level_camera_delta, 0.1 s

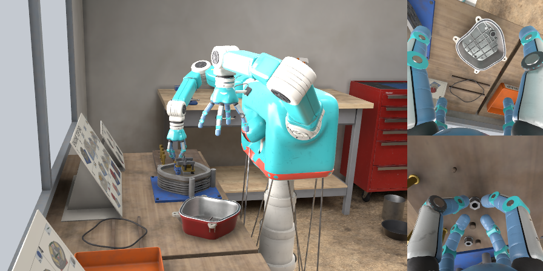R -101 601 1849, 2 100 0, 68 -1 -73, 26, tips 0 -19 123, 20 0 123, 0 20 123, -19 0 123. L 71 330 1321, 1 100 0, 96 -1 -26, 126, tips 0 73 123, 73 0 123, 0 -73 123, -73 0 123. Base. Camera 1469, 1 26 96, 100 -3 0

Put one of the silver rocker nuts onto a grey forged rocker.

R500505501500500500499t500500500i500500500m500500500r500500500 L500500500 B500500500
